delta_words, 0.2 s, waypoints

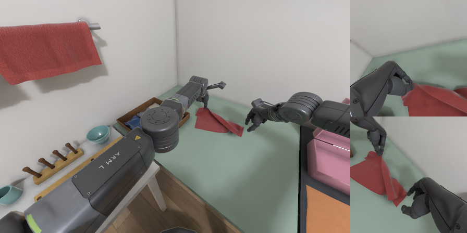R 330 410 383, -17 99 3, 21 1 98, 17, tips 15 24 125, 15 70 126, 7 43 74, -10 40 66, -22 39 60. L 169 428 571, 21 98 -4, -21 0 -98, 0, tips 15 -38 125, 16 -53 126, 7 -45 63, -10 -43 56, -22 -42 51. Base. Head 12 32. Camera 1263, -2 66 75, 100 4 0

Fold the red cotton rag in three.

R down 1 away 1 cw 1 close 11t500506499i501494499m500500500r500500499l500501499 L left 1 up 1 near 3 tipaway 0t500498498i500501499m500501505r500501503l501501502 B500500500 E499499
